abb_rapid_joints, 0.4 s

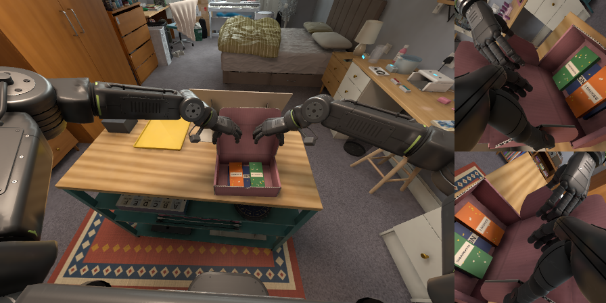R joints 84 48 -90 97 101 -48 -45, 538 -119 983, 23 0 -97, 12 99 3, 75, tips 12 -10 103, 18 78 106, 3 78 105, -10 79 103, -23 79 90. L joints 104 32 -117 96 108 -29 -31, 535 28 984, 23 1 -97, -14 99 -3, 67, tips 13 2 105, 18 -78 106, 3 -78 105, -10 -79 102, -23 -78 91. Torso joints 735. Base. Camera 117 3 1404, 66 3 -75, 5 -100 0
T_ROB_R: MoveAbsJ [84.2,47.9,-90.2,97.1,101.4,-48.1,-44.6], vmax, fine, tool0;
T_ROB_R: g_MoveTo 74.9;
T_ROB_R: Set_thumb [12.2,-9.8,102.7];
T_ROB_R: Set_index [17.7,77.8,105.8];
T_ROB_R: Set_middle [3.5,77.6,105.4];
T_ROB_R: Set_ring [-10.4,78.6,102.6];
T_ROB_R: Set_little [-22.9,79.5,90.0];
T_ROB_L: MoveAbsJ [103.9,31.5,-117.1,96.4,107.8,-29.5,-30.8], vmax, fine, tool0;
T_ROB_L: g_MoveTo 67.3;
T_ROB_L: Set_thumb [12.7,1.8,104.6];
T_ROB_L: Set_index [17.7,-78.3,105.6];
T_ROB_L: Set_middle [3.2,-77.9,105.4];
T_ROB_L: Set_ring [-10.5,-78.6,101.8];
T_ROB_L: Set_little [-22.7,-78.3,90.5];
Set_torso [734.5];
Set_base [0.0,0.0,0.0];

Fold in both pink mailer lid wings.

T_ROB_R: MoveAbsJ [84.3,47.9,-90.2,97.5,101.1,-48.1,-44.1], vmax, fine, tool0;
T_ROB_R: g_MoveTo 62.8;
T_ROB_R: Set_thumb [12.3,2.7,104.1];
T_ROB_R: Set_index [17.6,78.0,105.8];
T_ROB_R: Set_middle [3.5,77.8,105.4];
T_ROB_R: Set_ring [-10.4,78.8,102.6];
T_ROB_L: MoveAbsJ [103.9,31.6,-117.0,96.4,107.8,-29.5,-31.2], vmax, fine, tool0;
T_ROB_L: g_MoveTo 61.7;
T_ROB_L: Set_thumb [12.9,-3.6,105.0];
T_ROB_L: Set_index [17.6,-78.5,105.4];
T_ROB_L: Set_middle [3.3,-78.1,105.4];
T_ROB_L: Set_ring [-10.4,-78.8,101.7];
T_ROB_L: Set_little [-22.8,-79.4,89.9];
Set_base [0.1,-0.1,0.0];
